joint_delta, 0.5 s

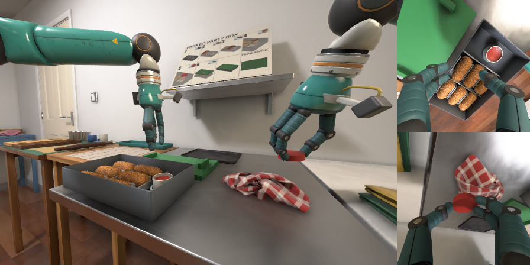R joints 101 52 -54 116 72 -89 -38, 515 -37 100, 34 23 -91, -52 86 2, 38, tips 0 -28 145, 12 29 146, -12 26 147. L joints 94 91 -53 119 -80 91 -96, 456 290 107, 6 -4 -100, -85 -52 -3, 56, tips 0 37 146, 12 -36 146, -12 -36 147. Torso joints 369. Base. Head 24 4. Camera 177 37 157, 91 40 -7, 40 -92 0

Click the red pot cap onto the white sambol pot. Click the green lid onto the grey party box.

R519419500451575543281485t500516495i500483495m500487496 L472532501398469458680501t500500500i500500500m500500500 B500500500
